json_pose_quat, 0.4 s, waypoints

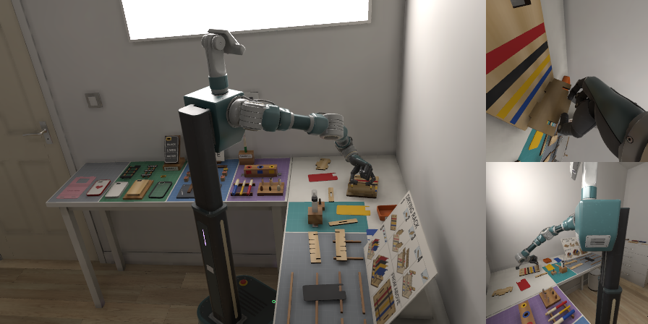R 474 -399 67, -75 -32 -57, 40 -91 -1, 19, tips 16 23 107, 17 69 108, 7 46 62, -10 43 56, -22 42 51. Base. Camera -1025 -1275 1115, 60 66 -46, 70 -71 -11
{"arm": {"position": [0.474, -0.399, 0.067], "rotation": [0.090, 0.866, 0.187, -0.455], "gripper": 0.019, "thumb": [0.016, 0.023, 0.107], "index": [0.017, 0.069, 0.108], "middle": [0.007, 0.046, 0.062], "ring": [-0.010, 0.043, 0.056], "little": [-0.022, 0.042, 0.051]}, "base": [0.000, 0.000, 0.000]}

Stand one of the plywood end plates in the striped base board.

{"arm": {"position": [0.478, -0.398, 0.067], "rotation": [0.098, 0.849, 0.186, -0.484], "gripper": 0.004, "thumb": [0.017, 0.033, 0.103], "index": [0.019, 0.057, 0.103], "little": [-0.021, 0.042, 0.051]}}
